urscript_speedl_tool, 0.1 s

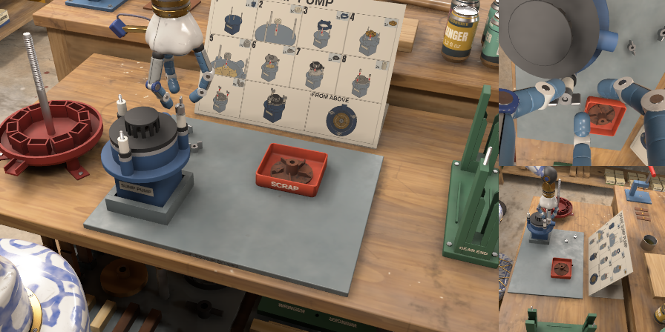R -117 509 846, 1 100 1, 60 -1 80, 37, tips 0 -27 147, 23 13 146, -22 13 146. Base. Camera 1530, 0 62 79, 100 -1 0

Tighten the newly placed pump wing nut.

speedl(in_tool([0.003, 0.086, 0.000, 0.00, 0.00, 0.00]), a=5)
rq_move(186)
set_thumb([0.000, 0.000, 0.000])
set_index([0.000, 0.000, 0.000])
set_middle([-0.001, 0.007, -0.010])
set_base([0.000, 0.000, 0.00])
